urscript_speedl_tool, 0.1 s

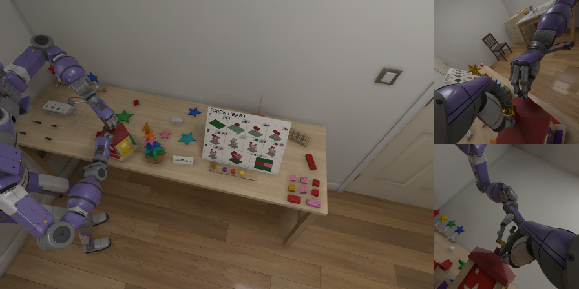R -528 1000 766, 2 58 82, 1 -82 58, 0, tips 15 42 124, 24 51 125, 6 51 125, -10 41 60. L -530 972 829, 1 100 0, -84 0 55, 19, tips 16 -29 124, 24 -63 126, 6 -62 125, -11 -43 55. Base. Camera 1909, 1 80 59, 100 -2 0

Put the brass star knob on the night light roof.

speedl(in_tool([0.000, 0.000, 0.000, 0.00, 0.00, 0.00]), a=5) # right
rq_move(255) # right
set_thumb([0.000, 0.000, 0.000]) # right
set_index([0.000, 0.000, 0.000]) # right
set_middle([0.000, 0.000, 0.000]) # right
set_ring([0.000, 0.000, 0.000]) # right
speedl(in_tool([0.008, -0.008, -0.008, 0.00, 0.00, 0.00]), a=5) # left
rq_move(244) # left
set_thumb([0.000, 0.000, 0.000]) # left
set_index([0.000, 0.000, 0.000]) # left
set_middle([0.000, 0.000, 0.000]) # left
set_ring([0.000, 0.000, 0.000]) # left
set_base([0.000, 0.000, 0.00])
